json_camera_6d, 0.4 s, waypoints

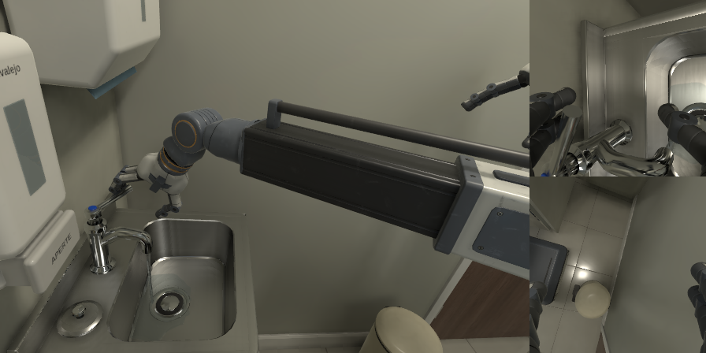R 510 -121 629, -55 71 44, -36 -68 64, 126, tips 0 -75 146, 12 74 147, -12 74 147. L -259 53 605, -63 53 57, 77 55 33, 75, tips 0 46 145, 12 -45 146, -12 -48 146. Camera 1363, 14 -87 -48
{"right": {"position": [0.510, -0.121, 0.629], "rotation": [-0.753, -0.194, -0.629, -0.362, -0.676, 0.642], "gripper": 0.126, "thumb": [0.000, -0.075, 0.146], "index": [0.012, 0.074, 0.147], "middle": [-0.012, 0.074, 0.147]}, "left": {"position": [-0.259, 0.053, 0.605], "rotation": [0.139, -0.647, 0.750, 0.766, 0.550, 0.333], "gripper": 0.075, "thumb": [0.000, 0.046, 0.145], "index": [0.012, -0.045, 0.146], "middle": [-0.012, -0.048, 0.146]}}

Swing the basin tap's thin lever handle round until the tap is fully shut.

{"right": {"position": [0.511, -0.121, 0.629], "rotation": [-0.752, -0.194, -0.629, -0.362, -0.677, 0.641], "gripper": 0.126, "thumb": [0.000, -0.075, 0.146], "index": [0.012, 0.074, 0.147], "middle": [-0.012, 0.074, 0.147]}, "left": {"position": [-0.224, 0.067, 0.585], "rotation": [0.128, -0.637, 0.760, 0.799, 0.520, 0.302], "gripper": 0.073, "thumb": [0.000, 0.046, 0.145], "index": [0.012, -0.045, 0.146], "middle": [-0.012, -0.042, 0.146]}}
